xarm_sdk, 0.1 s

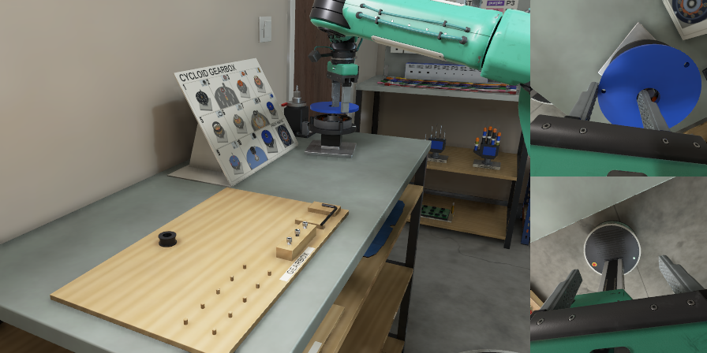R 347 -140 377, 0 1 -100, 0 -100 -1, 110. L 636 -45 147, 0 0 -100, 80 -61 0, 57. Base. Camera -23 1126 403, 59 -74 -33, -78 -62 0
right.set_servo_cartesian([346.7, -139.6, 377.2, -179.3, 0.1, 0.0])
right.set_gripper_position(850)
left.set_servo_cartesian([635.9, -44.8, 146.7, -180.0, 0.1, 52.7])
left.set_gripper_position(438)
base.move(0.0, 0.0, 0.0)

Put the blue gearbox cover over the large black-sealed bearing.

right.set_servo_cartesian([346.8, -139.7, 377.2, -179.4, 0.1, 0.0])
left.set_servo_cartesian([635.8, -44.2, 143.7, -180.0, 0.1, 52.7])
left.set_gripper_position(361)
